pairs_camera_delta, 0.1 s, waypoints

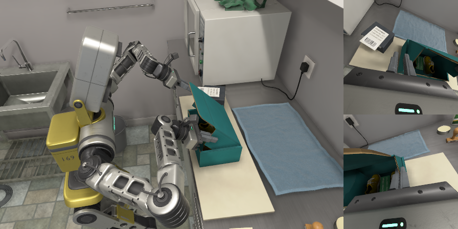R 154 88 899, 89 23 38, 13 68 -72, 2. L 78 -119 1077, 81 39 43, 15 57 -81, 16. Base. Camera 1746, -6 -75 -66

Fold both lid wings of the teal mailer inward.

R: position x=+3 y=+5 z=+3 rotation rx=-0.6 ry=-0.7 rz=+1.7 grip=-2 | L: position x=+18 y=-37 z=-20 rotation rx=-4.1 ry=-2.0 rz=+6.3 | base forward=+0 left=+0 turn_left=+0.0
